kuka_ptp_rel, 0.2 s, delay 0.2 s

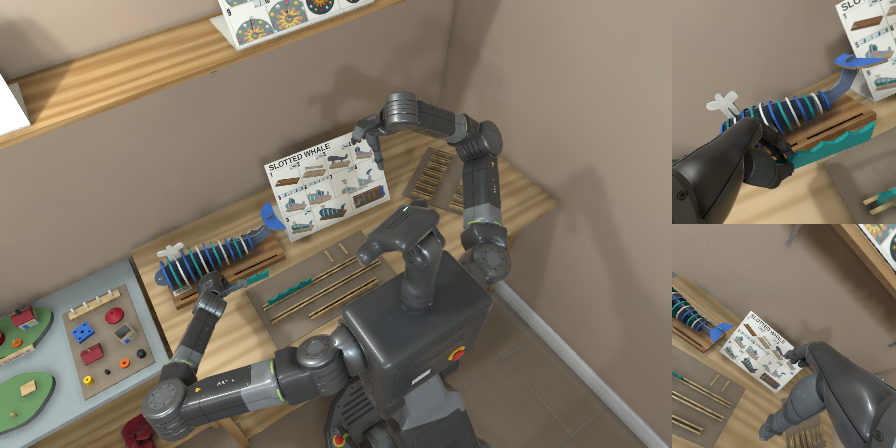R joints 112 38 -57 106 83 -115 63, 408 -157 517, 0 0 -100, 100 0 0, 96, tips 15 -12 123, 21 106 124, 4 106 125, -13 107 122, -28 104 102. L joints 68 73 -88 108 42 -29 64, 500 312 119, 18 -25 -95, -98 1 -19, 1, tips 15 -38 124, 24 -54 126, 6 -54 125, -10 -42 56, -22 -42 51. Torso joints 322. Base. Camera -329 355 1360, 54 -30 -79, -53 -85 -4

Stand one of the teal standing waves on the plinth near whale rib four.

L: PTP_REL {A1 0.71, A2 -1.04, A3 -0.16, A4 -10.35, A5 23.95, A6 2.07, A7 -26.02}
L: GRIP(0.0)
